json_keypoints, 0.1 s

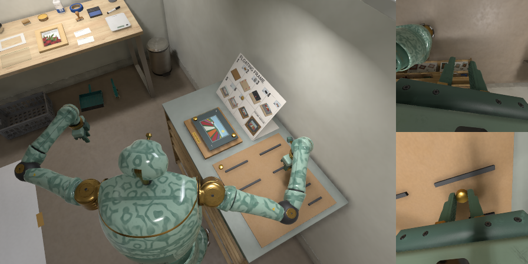R 281 -644 63, -1 0 -100, 38 -93 -1, 24. L 451 393 125, 1 -1 -100, 98 18 1, 28. Base. Camera -233 -202 1201, 55 1 -84, -2 -100 -2
{"right": {"points": [281.5, -643.9, 183.1, 272.4, -623.4, 63.2, 288.8, -663.8, 63.0]}, "left": {"points": [449.8, 394.3, 245.2, 474.4, 397.5, 125.4, 427.6, 389.1, 125.1]}, "base": [0.0, 0.0, 0.000]}

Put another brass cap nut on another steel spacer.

{"right": {"points": [317.6, -612.3, 204.3, 310.1, -604.0, 84.4, 323.0, -619.3, 84.2]}, "left": {"points": [450.4, 394.8, 244.7, 475.0, 398.0, 124.9, 428.1, 389.5, 124.5]}, "base": [0.1, 0.0, 0.000]}
